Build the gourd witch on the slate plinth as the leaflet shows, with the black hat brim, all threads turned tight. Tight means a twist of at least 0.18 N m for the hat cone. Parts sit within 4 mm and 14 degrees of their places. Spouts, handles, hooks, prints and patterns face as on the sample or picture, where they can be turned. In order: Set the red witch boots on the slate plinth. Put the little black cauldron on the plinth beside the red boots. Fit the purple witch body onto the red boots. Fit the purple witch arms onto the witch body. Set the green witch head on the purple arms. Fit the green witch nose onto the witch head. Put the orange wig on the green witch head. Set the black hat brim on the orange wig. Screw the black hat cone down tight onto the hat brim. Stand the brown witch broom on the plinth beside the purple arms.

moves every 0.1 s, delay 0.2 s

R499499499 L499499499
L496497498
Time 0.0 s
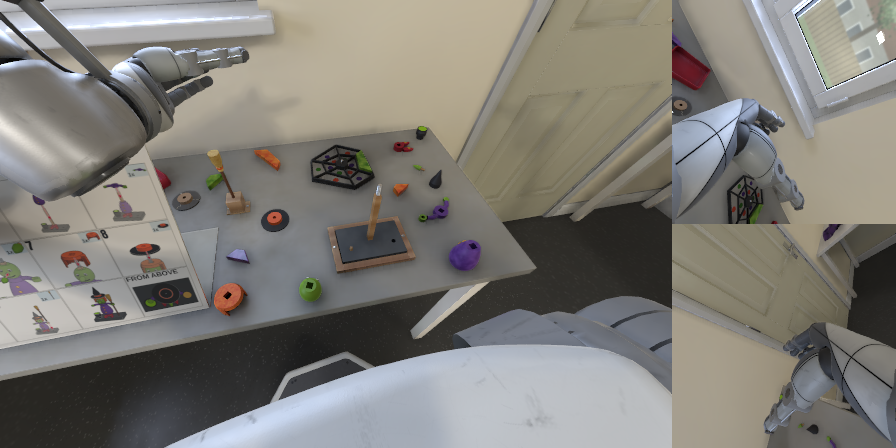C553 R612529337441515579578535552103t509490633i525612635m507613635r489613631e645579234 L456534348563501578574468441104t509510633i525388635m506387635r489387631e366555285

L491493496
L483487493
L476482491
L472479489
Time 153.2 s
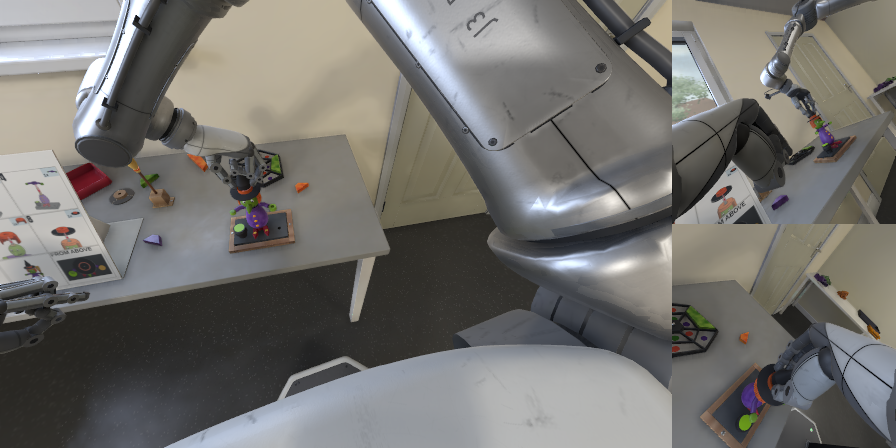C553 R448594350500600500591500541020t515528634i526563635m507567635r489547560e495494318 L388604288545562564470578445000t523452587i519448634m507453580r489456571e352524195

Rt500502500i500499500m500499500
Rt500499500i499500500m499500500
Ri500501500m500501500
Rt500499499
Rt500499500i500501500m500501500
R501500499500497500500t499496500i500504500m500504500
R501500500500489500500t499494500i500511499m500510499r500498504
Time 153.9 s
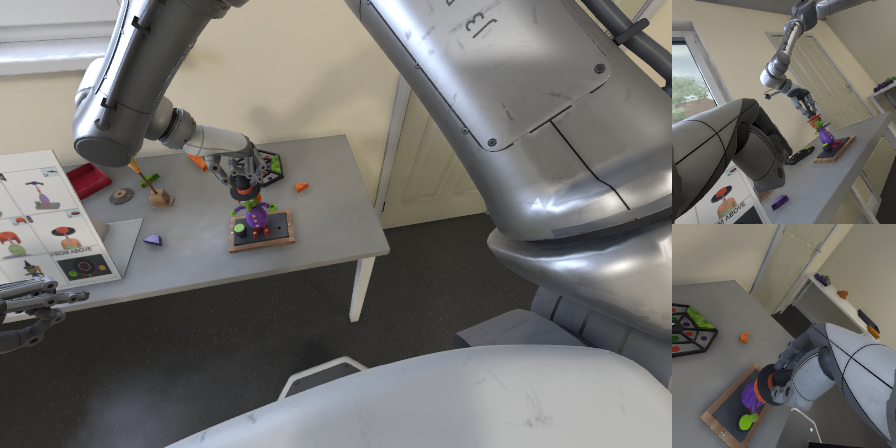C553 R448594350500600500591500541025t515526634i526566636m507569636r489547560e495495318 L388604288545562564470578445000t523452587i519448634m507453580r489456571e352524195

R501499500500476501500t499496500i500512499m500508499r500499505
R501498500500461501500t500499500i500508500m500504500r500499506
R501498499500449501500t500502500i500502500r500499506e524479502
R501499498500444501500t500503500r500499505
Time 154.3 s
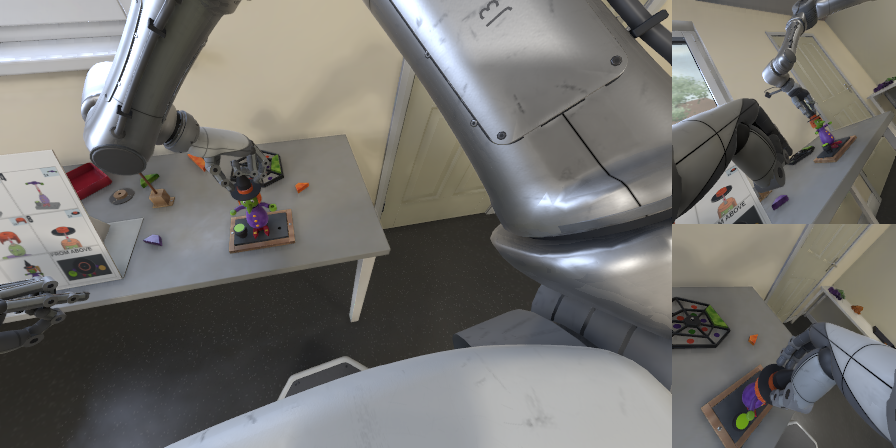C553 R448594351500600499574500567040t514521634i526578635m507578635r489546565e499491318 L388604288545562564470578445000t523452587i519448634m507453580r489456571e352524195

R501499498500443501500r500498504
R501499498500444501500i500500501r500499502
R501499498500444501500e549499525
R502500498499444501500
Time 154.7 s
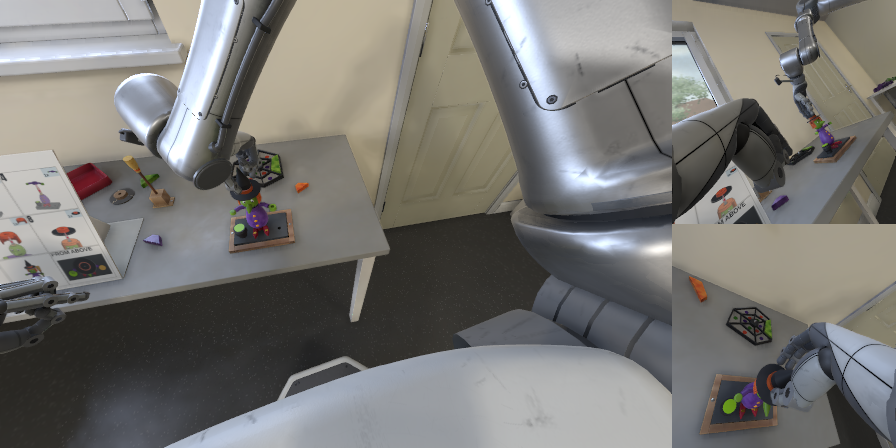C553 R447594350501600500504500600037t514524634i526578635m507578636r489543571e514484323 L388604288545562564470578445000t523452587i519448634m507453580r489456571e352524195

R502500498499443501500e554513530
R502499499499443502500
R502499499499443502500e542514520
R503499500499443501500
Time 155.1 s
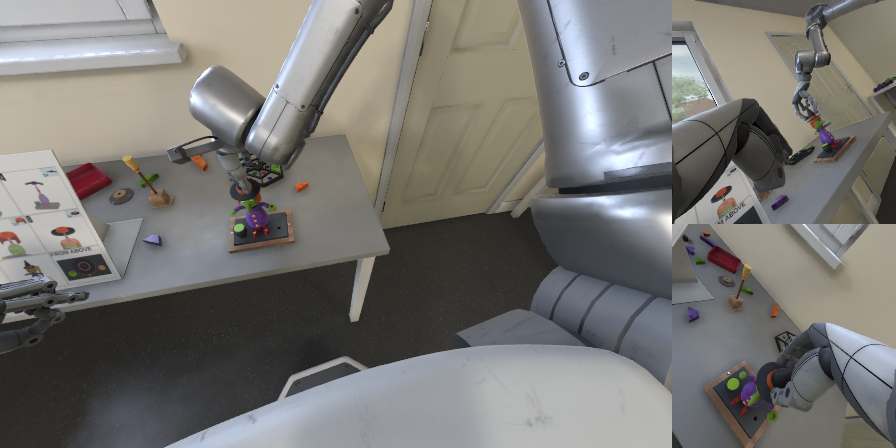C553 R447594349501600500431501573037t514524634i526578636m507578636r489543571e534487333 L388604288545562564470578445000t523452587i519448634m507453580r489456571e352524195

R503499500499444501500
R501498500499444502500
R501498501499444502500e476504499
R502499501499443501500e476518508
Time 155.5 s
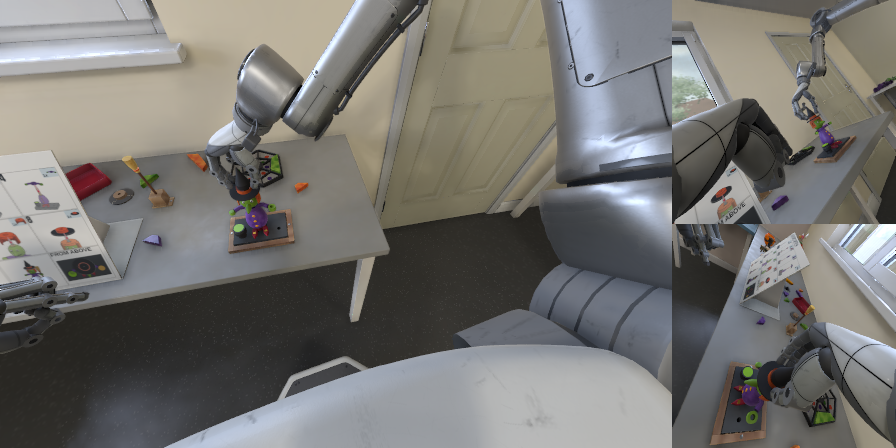C553 R447594349501600500400501502037t514524634i526578636m507578636r489543571e538488335 L388604288545562564470578445000t523452587i519448634m507453580r489456571e352524195

R503500500499443500500e482535519
R504500501499443500500e485550526
R504500503500444500500e479553523
R503500503500444499500e465546512
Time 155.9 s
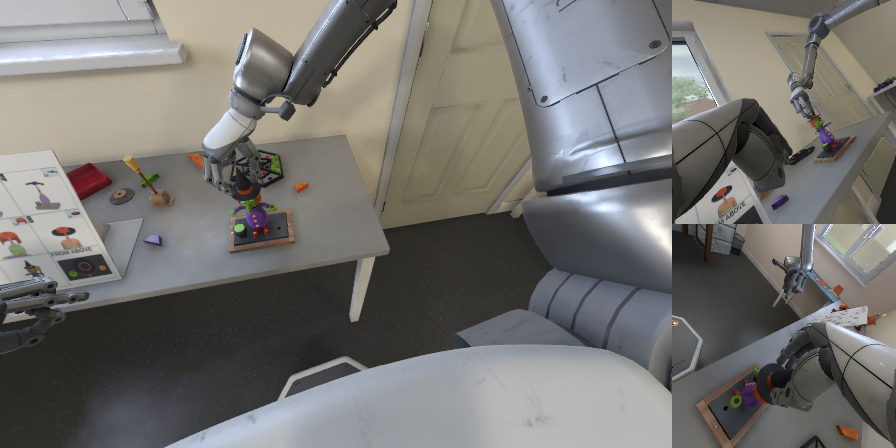C553 R448594348499600500430499429037t514524634i526578636m507578636r489543571e532499340 L388604288545562564470578445000t523452587i519448634m507453580r489456571e352524195

R502500501500444499500e456541504
R500499500500444499500
R501500501500444499500
R501499501500444499500
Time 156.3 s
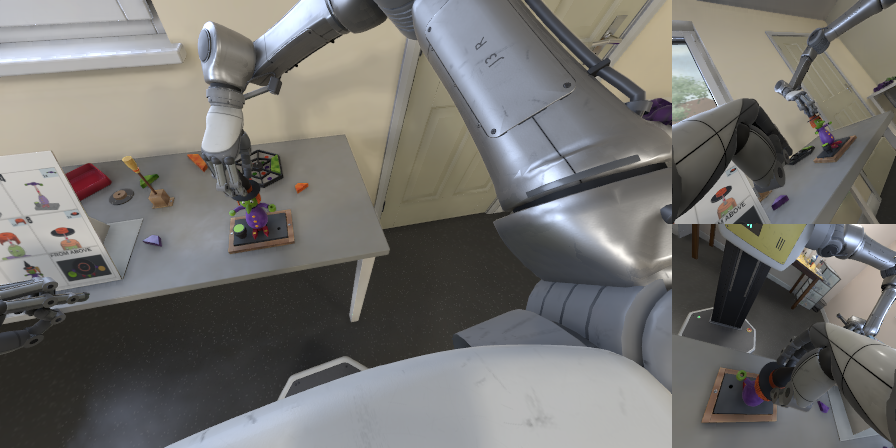C553 R448594349499600500501500400037t514524634i526578636m507578636r489543571e518514343 L388604288545562564470578445000t523452587i519448634m507453580r489456571e352524195

R500499500500443499500
R499498499500443499500
R500499499501443499500e468492477
R500499500501444500500
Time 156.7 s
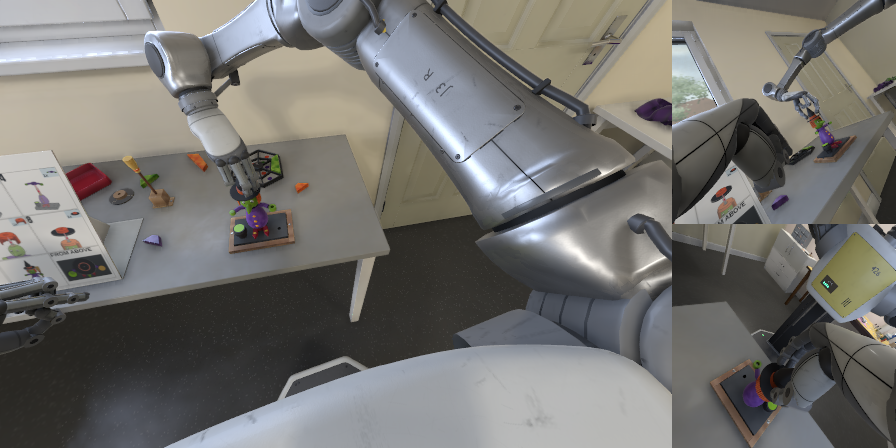C553 R448594350499600499572500431037t514524634i526578636m507578636r489543571e502518336 L388604288545562564470578445000t523452587i519448634m507453580r489456571e352524195

R500498500501444500500
R500498500501443500500e492473481
R499498500501443500500
R499498499500443500500
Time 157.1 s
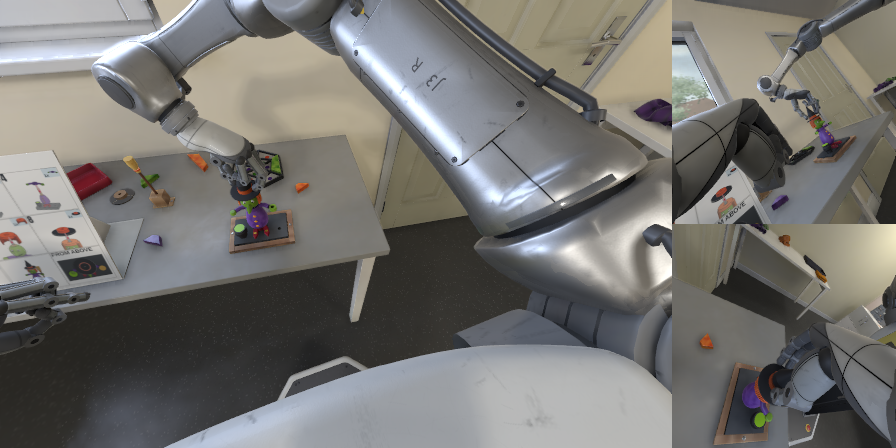C553 R448594350500600499600500503037t514524634i526578636m507578636r489543571e497509329 L388604288545562564470578445000t523452587i519448634m507453580r489456571e352525195

R499499499500448500500
R500499499501458500500
R500498499501471501500
R501498499500486500500
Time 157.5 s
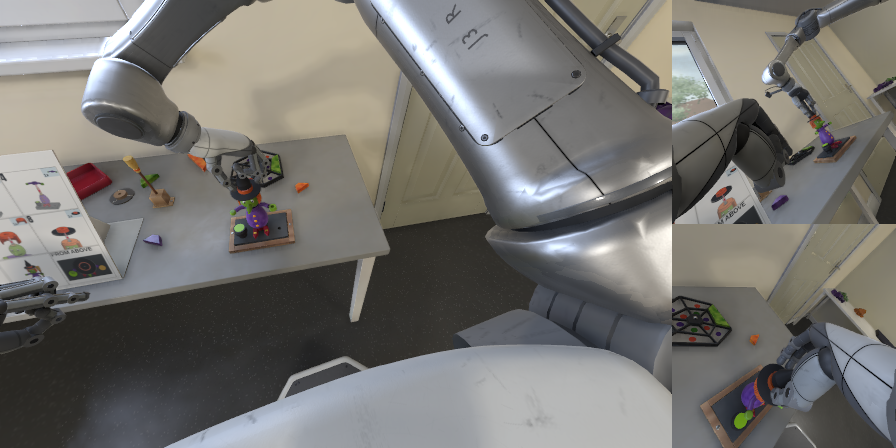C553 R448594351501600499573500568037t514524634i526578636m507578636r489543571e502498326 L388604288545562564470578445000t523452587i519448634m507453580r489456571e352524195

R501499499500496500500
hold
hold
Rt500501501i500496500m500497500
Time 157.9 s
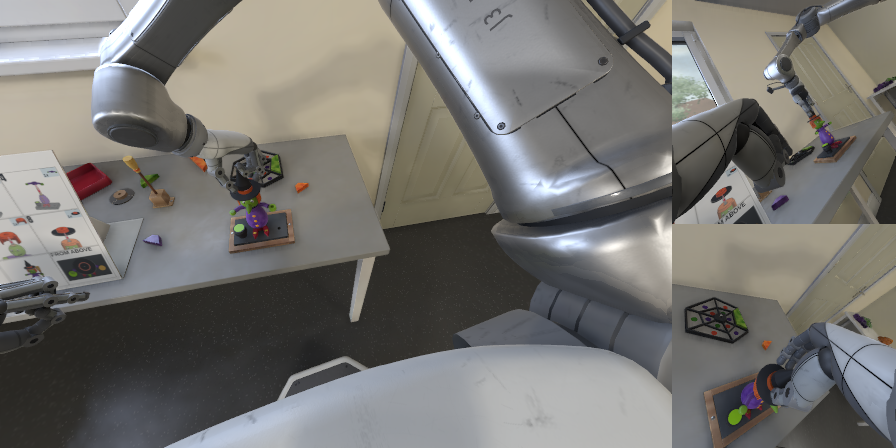C553 R448594350501600500563500577037t514524634i526578636m507578636r489543571e503496326 L388604288545562564470578445000t523452587i519448634m507453580r489456571e352524195

R502499498t501504501i500493500m500494500
Rt501504500
Rt501506500i500493500m500494500
Rt500501500i500493500m500494500
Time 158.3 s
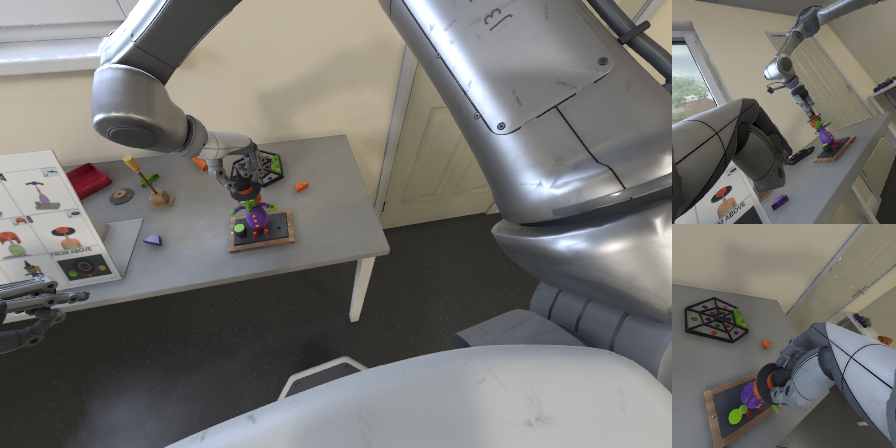C553 R448594350500600500564500577029t515527635i526572636m507573636r489543571e503496326 L388604288545562564470578445000t523452587i519448634m507453580r489456571e352524195

Ri500493500m500494500
Rt501506499i499496499m500497499
R501499499t502520495i498493497m500494497r500500498
Rt503530490i498489495m499490494r500500497
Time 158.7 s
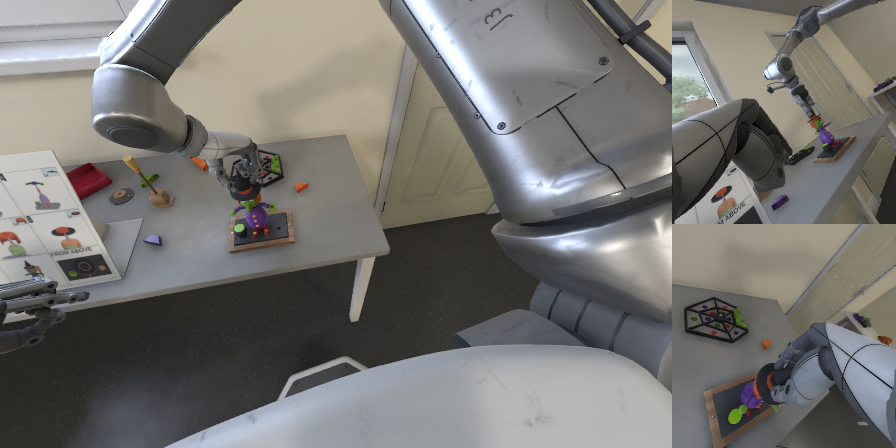C553 R448594350501600500564500577024t515527635i526566636m507568636r489543571e503496326 L388604288545562564470578445000t523452587i519448634m507453580r489456571e352524195

Rt504532488i498486494m499487493r500500497
Rt503531489i498484495m499485494r500500497
Rt503530489r500500497
Rt503529489r500500497
R501498499500502500500t503530489i496485494r500501497
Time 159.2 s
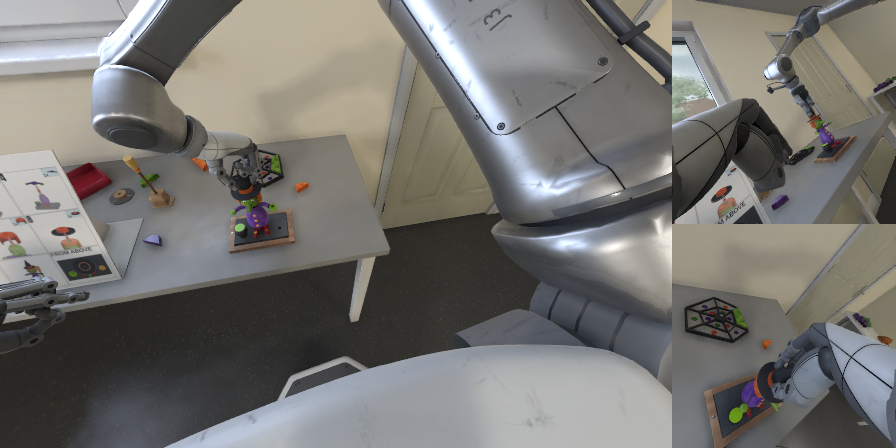C553 R448594350501600500564500577020t515531634i527566636m506569635r489544567e503496326 L388604288545562564470578445000t523452587i519448634m507453580r489456571e352524195

R501499499500509500500t503530489r500501497e493504498
R502499500500519501500t503530489r500501497
R502499500500534501500t502523492i497489496m501489495r500501497
R502499500500547500500t502523492
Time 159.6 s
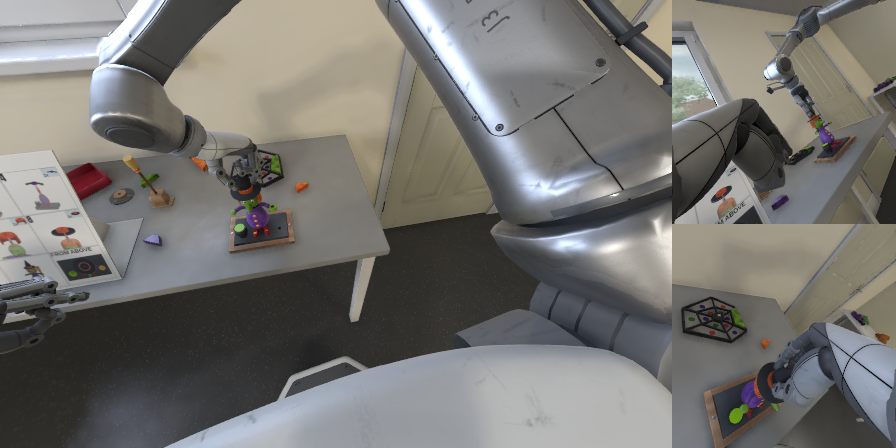C553 R448594350500600500570500572020t515531634i526565636m506568635r489545563e501497325 L388604288545562564470578445000t523452587i519448634m507453580r489456571e352525195

R502499499500554500500t502526491i497487495m500488495r500501499
R502499499500555500500t503529490i498486495m499486494r499501499e489532509
R502499499500555500500t503531489i498485495
R502499499500555500500t503530489r500501500
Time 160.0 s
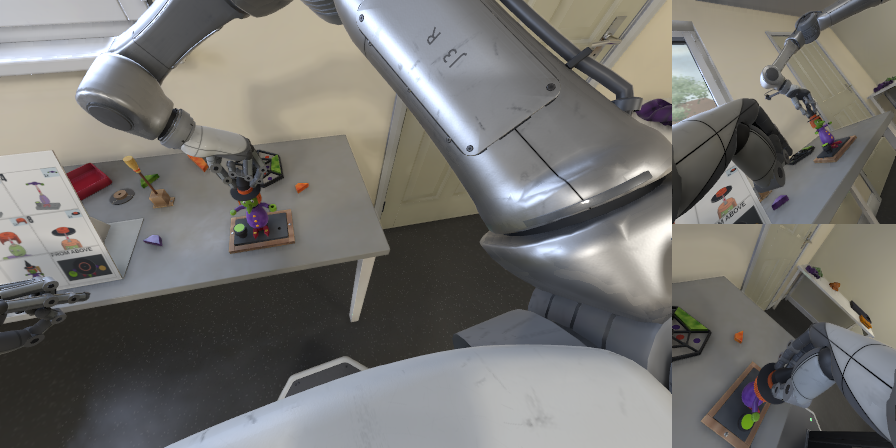C553 R448594350500600500597500523020t515530634i526566636m507569635r489546560e498506327 L388604288545562564470578445000t523452587i519448634m507453580r489456571e352525195

R503499499500556500500t502530489i496485494
R503499499500556500500t502530489m500485493
R502499499500556501500t502530489e525511520
R502499498500556501500t502530489
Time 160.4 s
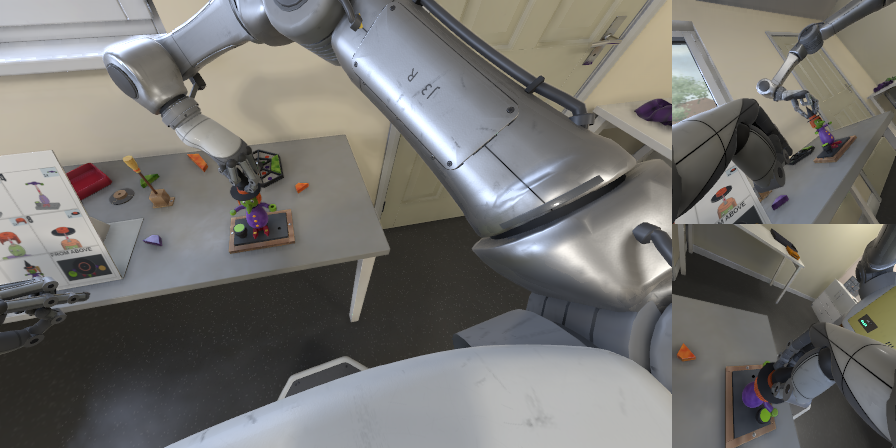C553 R448594350501600500580499440020t515531634i526566636m506569635r489547560e501518336 L388604288545562564470578445000t523452587i519448634m507453580r489456571e352524195

R502499498500556501500t502530489m499486494
R501499498500554501500t502530489m499485494e542490517
R501499499500545501500t502530489
R501499499500533501500t502530489
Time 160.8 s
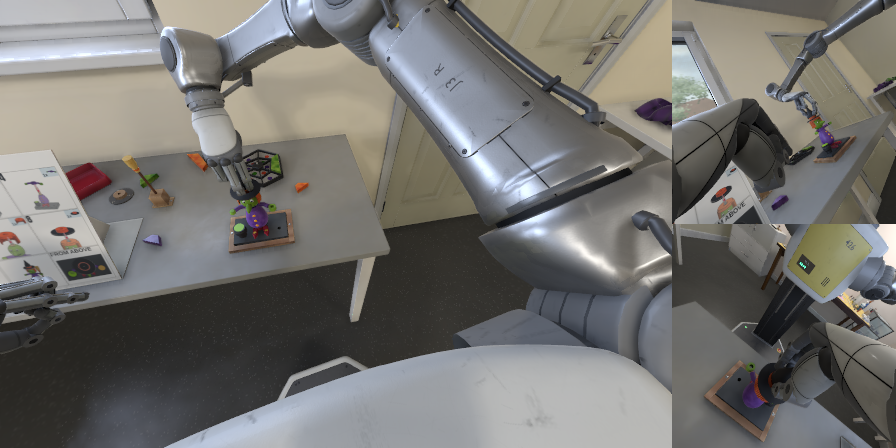C553 R448594349501600500514500401020t515531634i525566635m507569635r489547560e516516343 L388604288545562564470578445000t523452587i519448634m507453580r489456571e352524195

R501499499500518502500t502530489
R501499499500507502500t502530489
Rt502530489
Rt502530489
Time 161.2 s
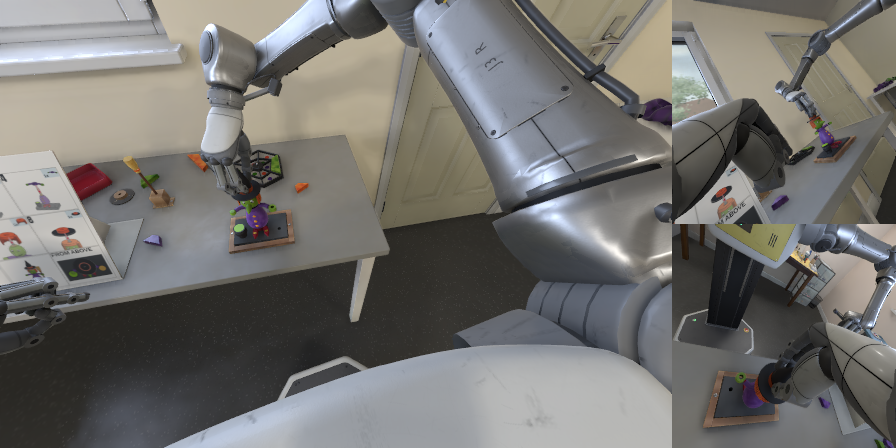C553 R448594349501600499475500403020t515531634i525566635m507569636r489547560e524514345 L388604288545562564470578445000t523452587i519448634m507453580r489456571e352525195

R501499499501501500500t502533487i498483494m499483492
R501499499501508500500t503535485i497482493m499482491
R501499499501518500500t503536485
R501499499500534500500t503536485e525485500
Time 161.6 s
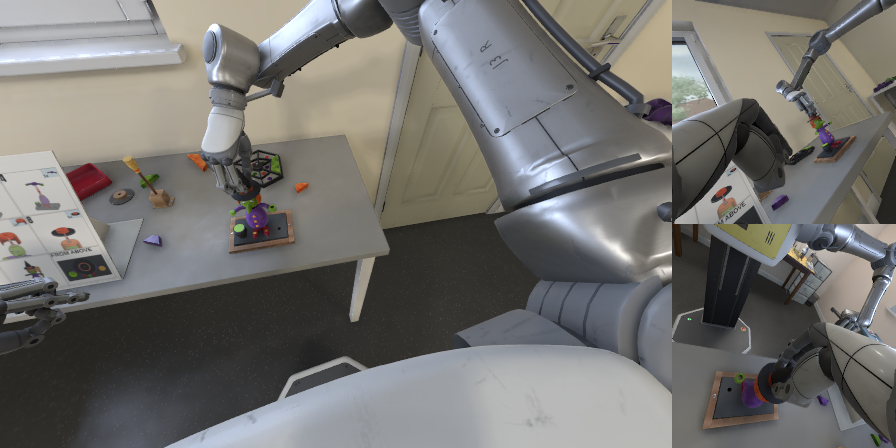C553 R448594349500600500470500405020t515531634i526565635m507569635r489547560e526513345 L388604288545562564470578445000t523452587i519448634m507453580r489456571e352525195

R500499499500546500500t503536485
R500499500500553500500t503536485m498482492
R500499500501552501500t503537485m498481492
R500499500501544501500t503537485
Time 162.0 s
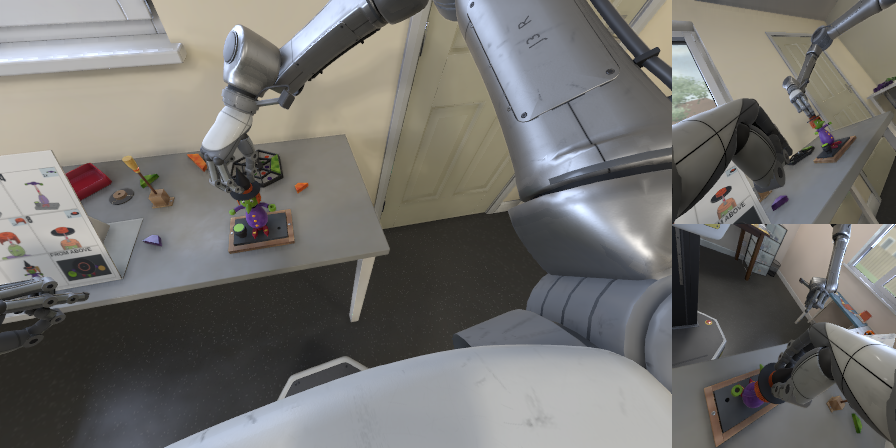C553 R447594349501600499423500436020t515531634i525565635m508569635r489547560e537505344 L388604288545562564470578445000t523452587i519448634m507453580r489456571e352524195

R501499500501532500500t503537484
R501499501501518500500t503537485
Rt503537485m498480491
Rt503537485
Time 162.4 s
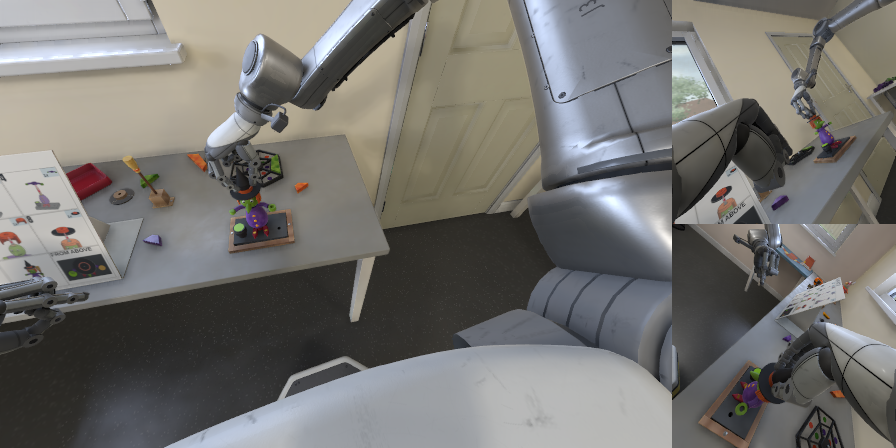C553 R447594349500600499402500478020t515531634i525565635m508570636r489547560e543497341 L388604288545562564470578445000t523452587i519448634m507453580r489456571e352524195

Rt503537485
R501499499500502500500t503536485
R501500499500509500500t503536485
R501499499500518500500t503537485i498484494
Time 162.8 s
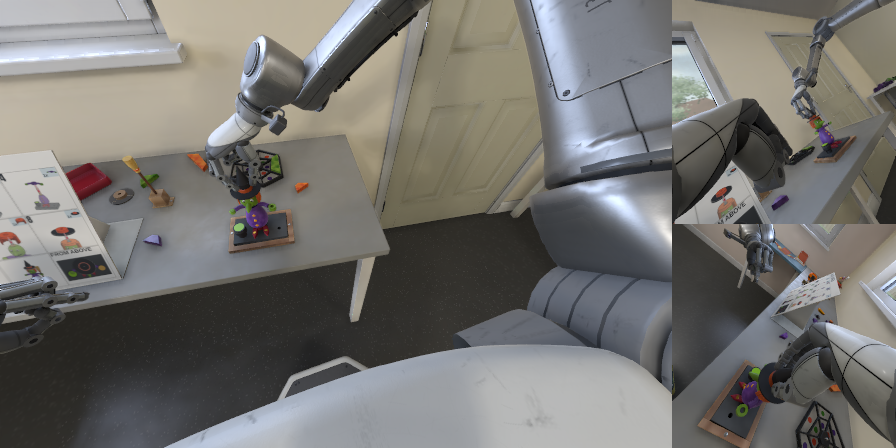C553 R447594349500600500402500480020t515531634i525565635m507570636r489547560e543497341 L388604288545562564470578445000t523452587i519448634m507453580r489456571e352524195

R500499499500532499500t503537484
R500500500500543499500t503537484
R501500500501541499500t503537484
R501499500501532499500t503537484
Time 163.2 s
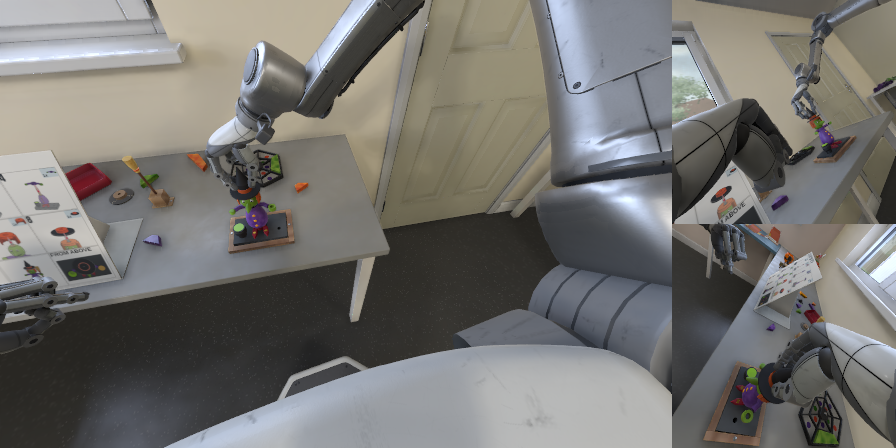C553 R447594349500600499402500519020t515530634i527564635m507570636r489547560e539489335 L388604288545562564470578445000t523452587i519448634m507453580r489456571e352524195

R501499500501518500500t503536485
Rt503536485
Rt503537484
R502500500500501499500t503537484
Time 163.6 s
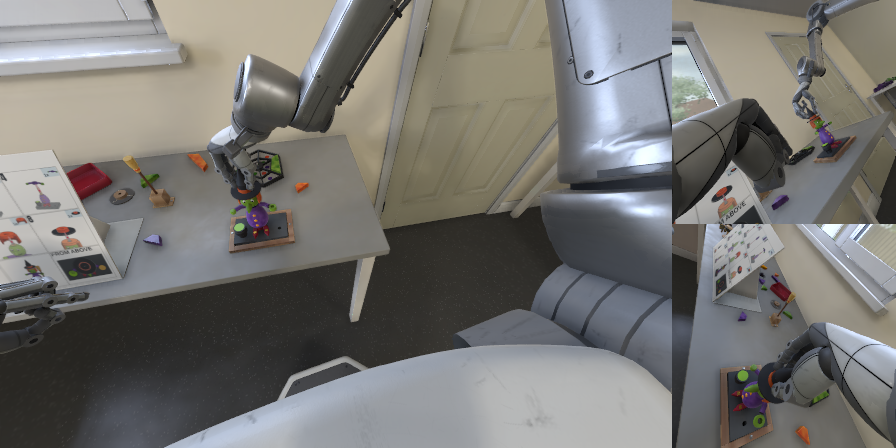C553 R447594349499600500412499547020t515531634i527564635m507570636r489547560e534483330 L388604288545562564470578445000t523452587i519448634m507453580r489456571e352524195

Rt503536484
R501500499t503536485
Rt503536485
R501500500500502500500t503537485
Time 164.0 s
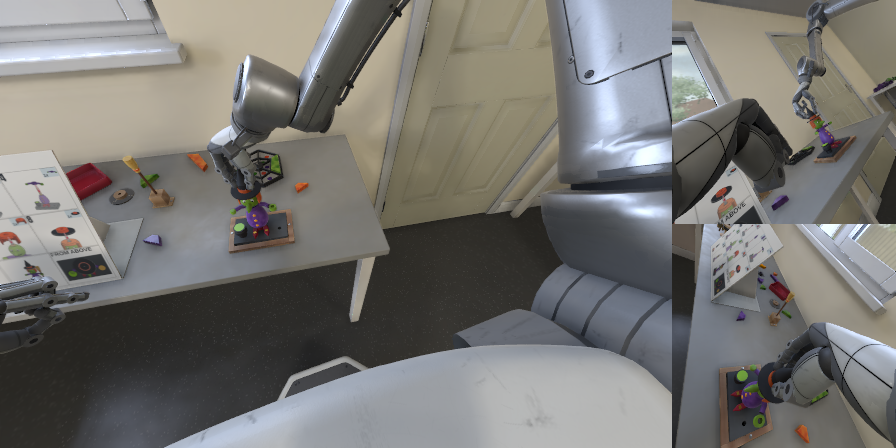C553 R447594349500600500412500547020t515531634i527564635m507570636r489547560e533483330 L388604288545562564470578445000t523452587i519448634m507453580r489456571e352524195

R501500500499509500500t503537484
R500500499499518499500t503537484
R499499499500533499500t503536485e467486477
R500499500500544500500t503537484e465490478
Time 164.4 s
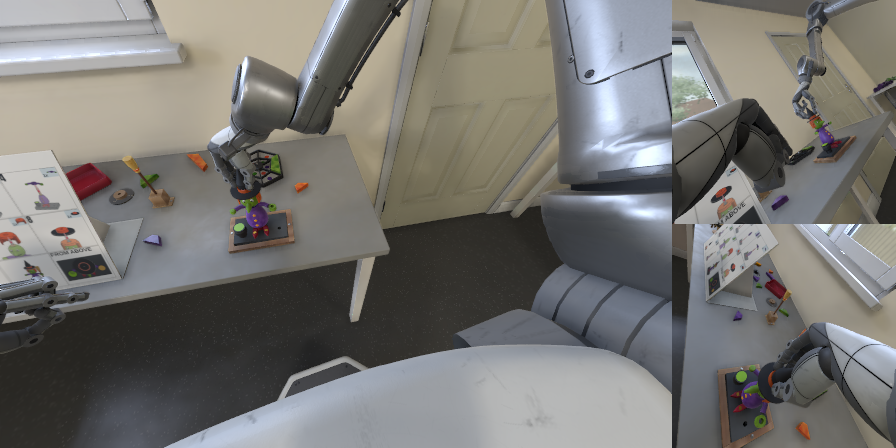C553 R447594349499600499415500553020t515531634i527564635m507570636r489547560e532482329 L388604288545562564470578445000t523452587i519448634m507453580r489456571e352524195

R502500500500542499500t503537484e471496484
R503500500501532499500t503536485e478502491
R503500499501518499500t503537485
R502500499500507499500t503537485
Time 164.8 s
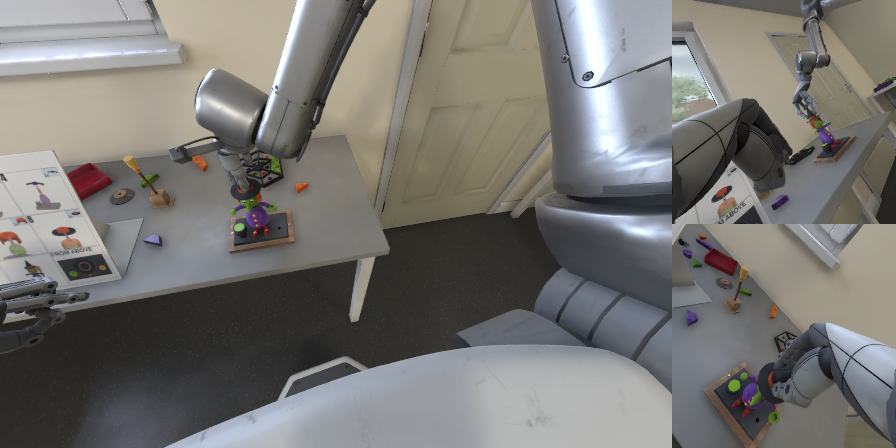C553 R447594350499600500457500590020t515531634i527564635m507570636r489547560e521479322 L388604288545562564470578445000t523452587i519448634m507453580r489456571e352524195

Rt503537484
Rt503537484
Rt503537484
Rt503537484
R501499500500505500500t503537484e497503502
R501499500500511500500t503537484e495506504
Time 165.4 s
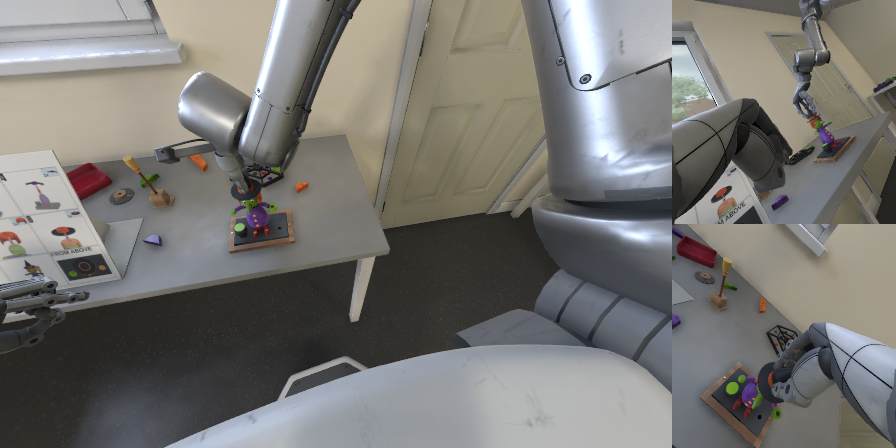C553 R447594350500600500462500593020t515531634i527564635m507570636r489547560e519479321 L388604288545562564470578445000t523452587i519448634m507453580r489456571e352524195

R501499500499521500500t503536484
R501499500499531500500t503536485m499480490
R501500499500534499500t503536485
R501500498500530499500t503536485
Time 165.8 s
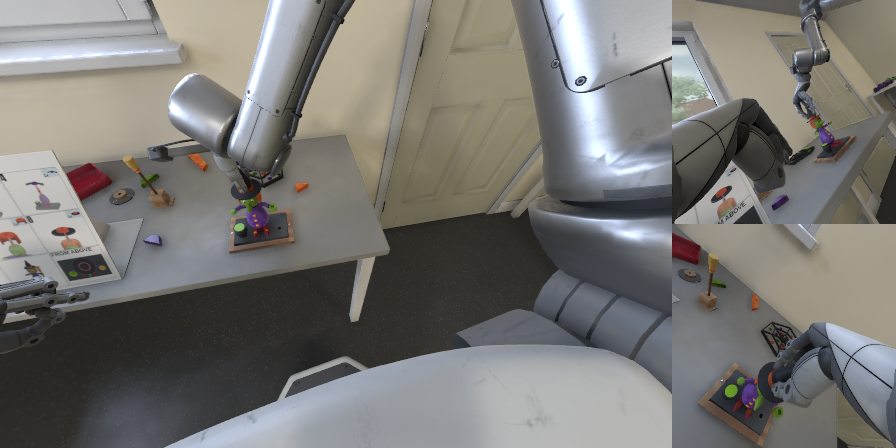C553 R447594350500600499481501598019t515531634i527564635m507570636r489547560e514480319 L388604288545562564470578445000t523452587i519448634m507453580r489456571e352525195

R502500499500520499500t503536485
Rt503533487i497489496m498481492
Rt503534486m497480491
Rt503536485m497479491
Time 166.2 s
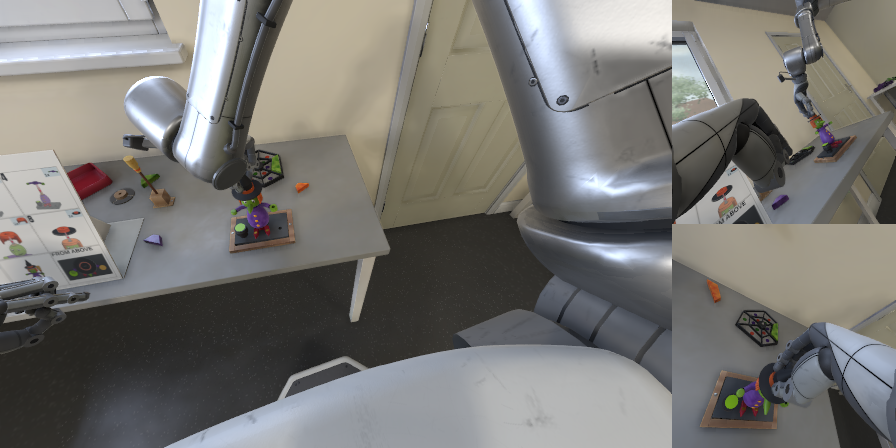C553 R447594350500600500515500599018t515532634i527562635m508570635r489547560e508481316 L388604288545562564470578445000t523452587i519448634m507453580r489456571e352525195

Rt503536485
Rt503535485i497489495
R501499499500500500500t503535485m500479490
Rt503535485
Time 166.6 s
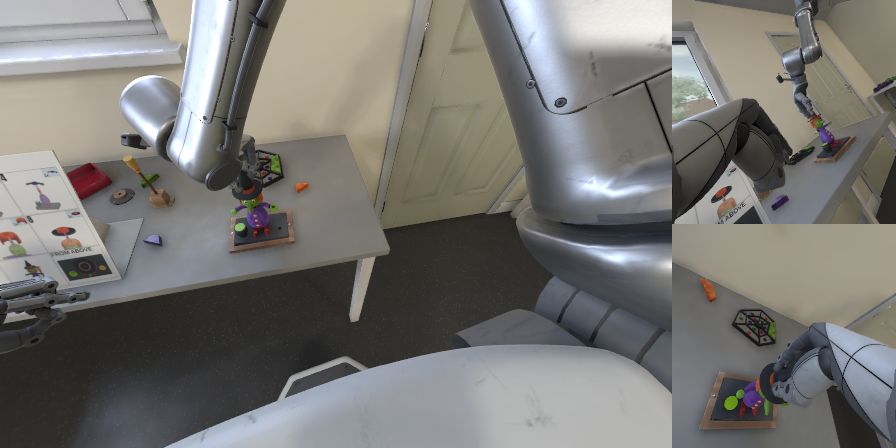C553 R447594350501600500516500599017t516532634i526562635m506570635r489547560e507481315 L388604288545562564470578445000t523452587i519448634m507453580r489456571e352525195

Rt503535485
R502499500t503535485
Rt501522493i498493498m499487495
Rt500504499i500499499m500498499
R503500500499501501500t500499500i500501500m500501500
hold
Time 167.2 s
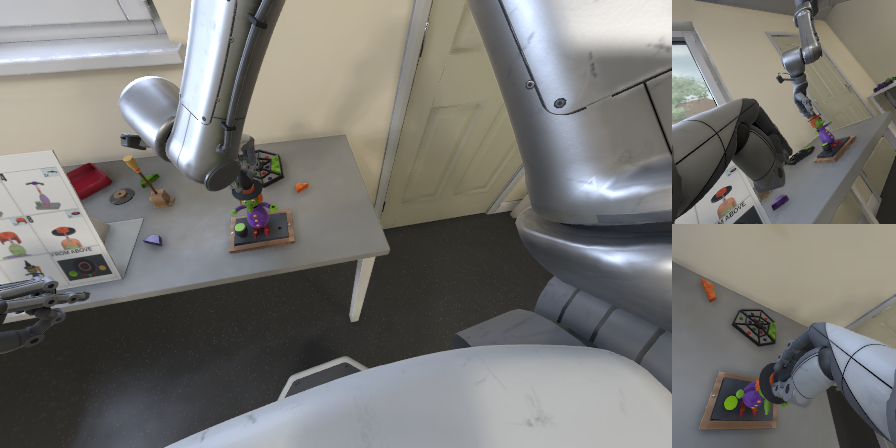C553 R447594350501600500516500599019t515531634i526563635m507570635r489547560e507481315 L388604288545562564470578445000t523452587i519448634m507453580r489456571e352524195

Ri500501500m500501500
Rt500500499i500501500m500501500
R502499499500498500500t500498499i500504500m500504500
R502499499500492500500t499495500i500512500m500507500r500498504
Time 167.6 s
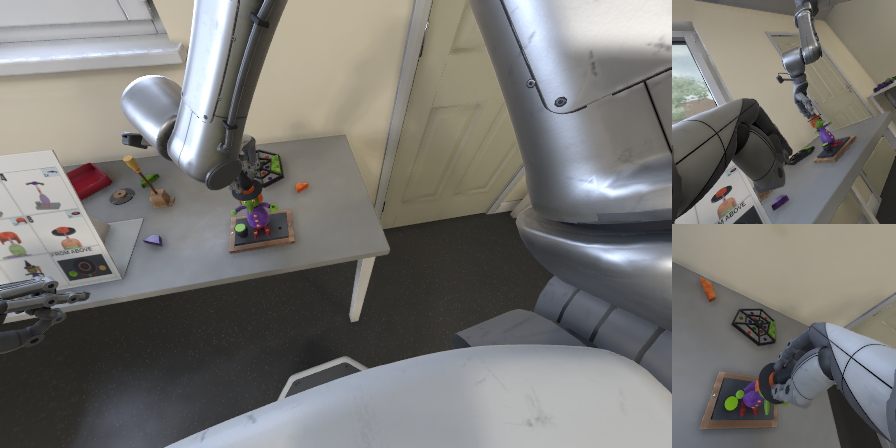C553 R447594350500600499517501599023t515529634i527565635m507572636r489547560e507481315 L388604288545562564470578445000t523452587i519448634m507453580r489456571e352525195

R502499499500483500500t499493500i500515500m500507500r500499505
R501500499500472500500t499496500i499510500m500503500r500499506
R501500499500467501500t500499500i499502500r500499506e527501517
R501499499500471501500m500498500r500499505
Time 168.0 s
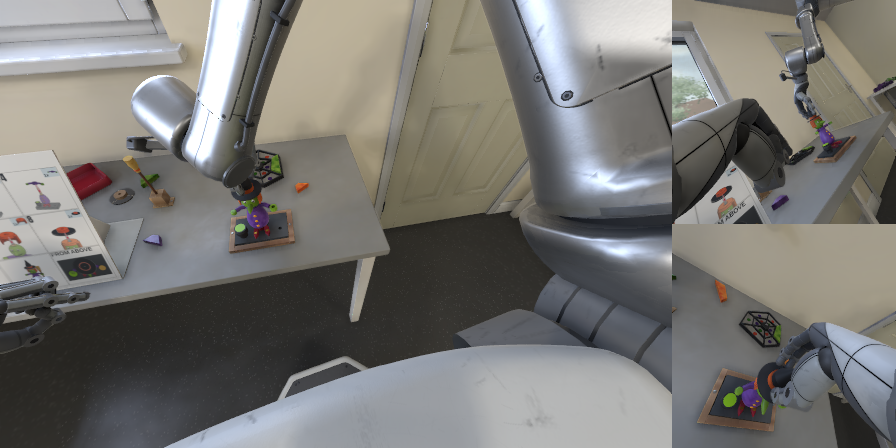C553 R447594350501600499501501600039t514523634i527578635m507579636r489545564e510480317 L388604288545562564470578445000t523452587i519448634m507453580r489456571e352525195

R502499499500480501500r500499504
R501499499500490501500r500499502
R501499499
hold
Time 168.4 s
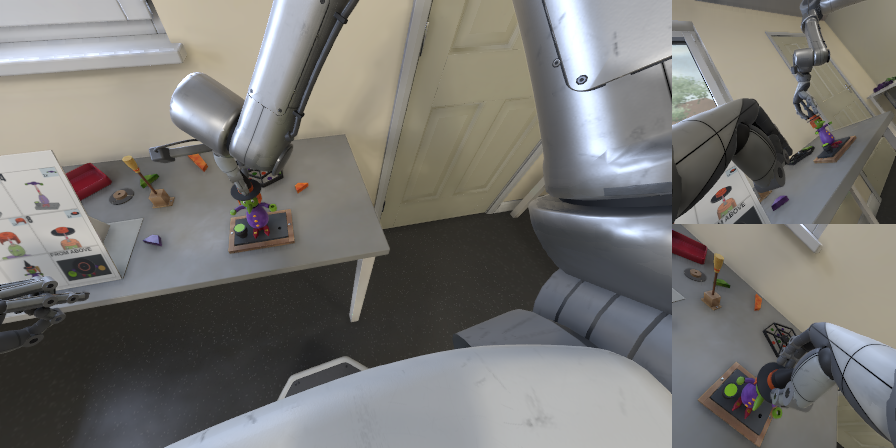C553 R447594350500600500465500594038t514523634i526577635m507577636r489544571e520481323 L388604288545562564470578445000t523452587i519448634m507453580r489456571e352524195

hold
Rt500502501i500499501m500497500
R502499500t501504501i500496501m500494500
Rt501505500i500495500
R502499499t501506500i500493500m500494500
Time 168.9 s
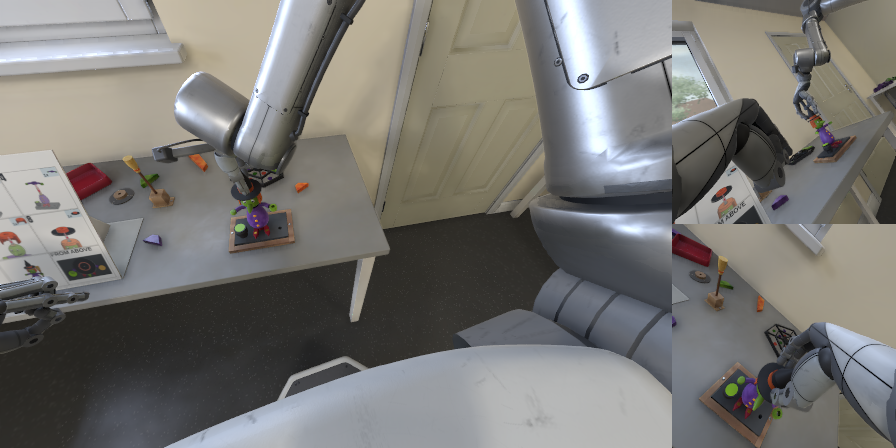C553 R447594350500600500465500594036t514524634i526577636m507576636r489544571e521481324 L388604288545562564470578445000t523452587i519448634m507453580r489456571e352524195

Rt500501500i500494500m500494500
Ri500494500m500494500
Ri500493499m500500499
Ri500494499
